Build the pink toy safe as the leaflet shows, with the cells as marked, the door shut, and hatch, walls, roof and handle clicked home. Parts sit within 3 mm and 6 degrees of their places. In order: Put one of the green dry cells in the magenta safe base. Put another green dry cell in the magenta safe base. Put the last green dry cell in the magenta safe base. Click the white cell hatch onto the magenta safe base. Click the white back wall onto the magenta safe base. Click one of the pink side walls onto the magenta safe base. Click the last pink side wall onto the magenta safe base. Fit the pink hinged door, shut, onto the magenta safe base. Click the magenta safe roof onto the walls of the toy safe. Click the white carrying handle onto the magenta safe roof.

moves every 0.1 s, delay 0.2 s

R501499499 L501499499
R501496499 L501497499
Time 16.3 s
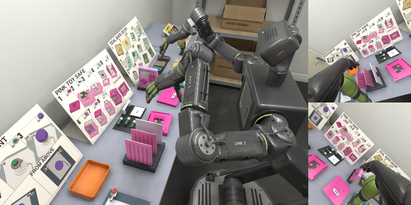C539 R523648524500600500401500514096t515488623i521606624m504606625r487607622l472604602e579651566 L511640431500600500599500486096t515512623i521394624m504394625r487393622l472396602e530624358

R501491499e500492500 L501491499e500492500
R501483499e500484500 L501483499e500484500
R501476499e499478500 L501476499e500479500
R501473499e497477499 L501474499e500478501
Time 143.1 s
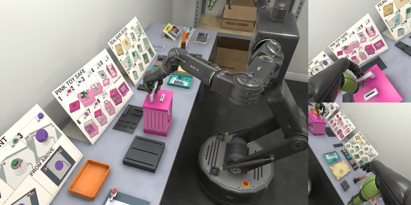C539 R595622620500600500400500492096t515488623i521606624m504606625r487607622l472604602e667620657 L499662473499600501597501477008t515466625i524443626m507443626r490458558l478459553e574615409

L500494499
L500494499
hold
hold
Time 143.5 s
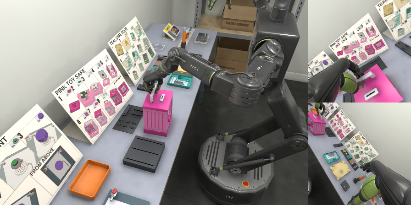C539 R595622620500600500400500492096t515488623i521606624m504606625r487607622l472604602e667620657 L499662473500600501597501477008t515466625i524443626m507443626r490458558l478459553e574615409

hold
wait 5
L503499501499499501500
L504499503499498501500
L503500502
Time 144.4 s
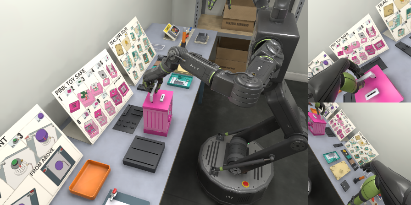C539 R595622620500600501400500492096t515488623i521606624m504606625r487607622l472604602e667620657 L499661472499600501597501477008t515466625i524443626m507443626r490458558l478459553e574615409

L501501500
L500502499
L499503499
L500503499
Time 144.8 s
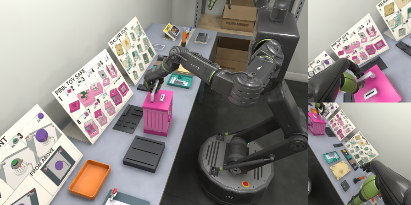C539 R595622620500600500400500492096t515488623i521606624m504606625r487607622l472604602e667620657 L499661473499600500598501478008t515466625i524443626m507443626r490458558l478459553e574615409

L501502500
hold
hold
L501496500
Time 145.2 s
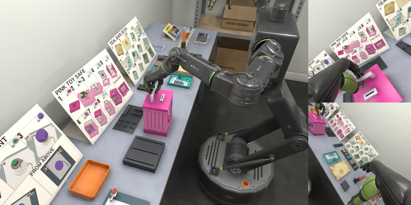C539 R595622620500600501400500492096t515488623i521606624m504606625r487607622l472604602e667620657 L499663473499600500598501478008t515466625i524443626m507443626r490458558l478459553e574615409

L501492500
L501492500
hold
hold
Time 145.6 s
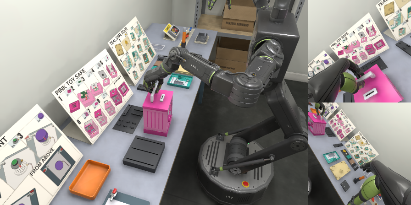C539 R595622620500600501400500492096t515488623i521606624m504606625r487607622l472604602e667620657 L499662473499600500598501478008t515466625i524443626m507443626r490458558l478459553e574615409

hold
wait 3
Lt502492498m499504498
hold
hold
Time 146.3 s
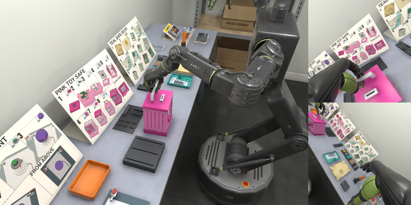C539 R595622620500600501400500492096t515488623i521606624m504606625r487607622l472604602e667620657 L499661473499600500598501478008t515466625i524443626m507443626r490458558l478459553e574615409

L500500500500499500500
L500501500
L500502500500499500500
L500502499
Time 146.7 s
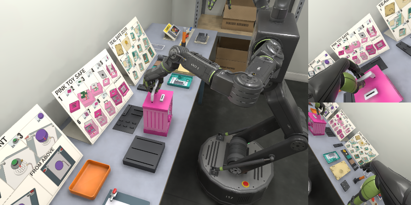C539 R595622620500600501400500492096t515488623i521606624m504606625r487607622l472604602e667620657 L499661473499600500598501479008t516466625i524443626m506443625r490458558l478459553e574615409

L500502499
L500502499
L501502499
L501503500
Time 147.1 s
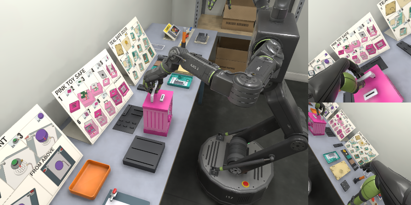C539 R595622620500600501400500492096t515488623i521606624m504606625r487607622l472604602e667620657 L499662473499600500598501480008t516466625i524443626m506443625r490458558l478459553e573615409

hold
hold
hold
L501500500
L501498500e500494501
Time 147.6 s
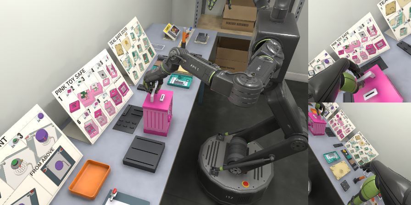C539 R595622620500600501400500492096t515488623i521606624m504606625r487607622l472604602e667620657 L499662473498600500598502480008t515466625i524443626m506443625r490458558l478459553e573615409

L501498500499502500500e500494501
L500498500499504500500e500499500
L500499500499503500500
Lt500492498m500503499
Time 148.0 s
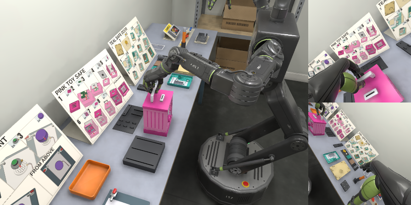C539 R595622620500600500400500492096t515488623i521606624m504606625r487607622l472604602e667620657 L499662473499600499597501478008t516466625i524443626m506443625r490458558l478459553e574614409

hold
hold
L501499500500501500500
L502499499
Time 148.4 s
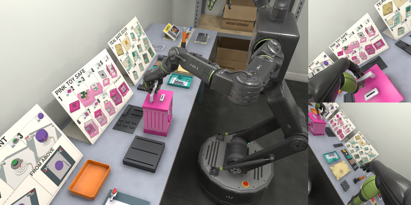C539 R595622620500600500400500492096t515488623i521606624m504606625r487607622l472604602e667620657 L499662473499600499597501476008t515466625i524443626m506443626r490458558l478459553e573614409

hold
L501500500
hold
hold
L500501500
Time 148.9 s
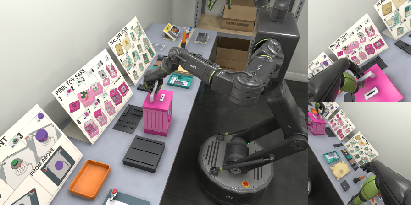C539 R595622620500600501400500492096t515488623i521606624m504606625r487607622l472604602e667620657 L499662473499600499597501475008t515466625i524443626m506443626r490458558l478459553e574614409

hold
L501501499
hold
hold
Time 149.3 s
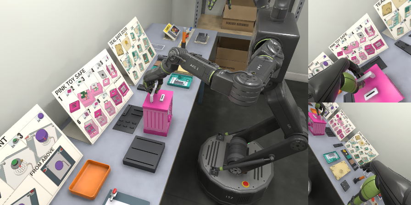C539 R595622620500600500400500492096t515488623i521606624m504606625r487607622l472604602e667620657 L499662473499600499597501475008t515466625i524443626m506443626r490458558l478459553e573614409

hold
hold
L501501499500499500500
L501501499500498500500
L501501499500498499500
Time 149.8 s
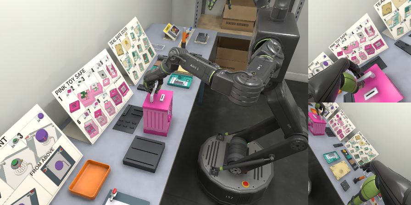C539 R595622620500600500400500492096t515488623i521606624m504606625r487607622l472604602e667620657 L499662473499600499597501475008t515466625i524443626m506443626r490458558l478459553e574614409

L500501500500498499500
L500500500500498500500
hold
L501499500500498500500
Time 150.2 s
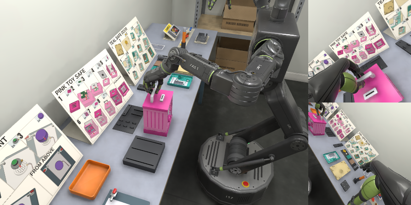C539 R595622620500600500400500492096t515488623i521606624m504606625r487607622l472604602e667620657 L499663473499600499598500478008t515466625i524443626m506443626r490458558l478459553e573614409

hold
hold
hold
L501502499t501487496i499507497m500506497
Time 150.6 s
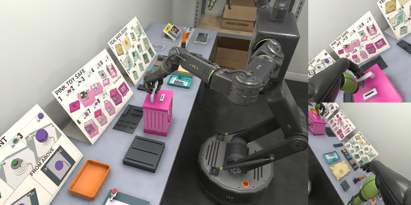C539 R595622620500600500400500492096t515488623i521606624m504606625r487607622l472604602e667620657 L499663473499600499598500480008t515466625i524443626m506443626r490458558l478459553e573614410

L501504499t502481493i498510496m500509496
L501505499t502480493r500499499l500500499
L501505500m499509496r500499498
L501505500l500500499
hold
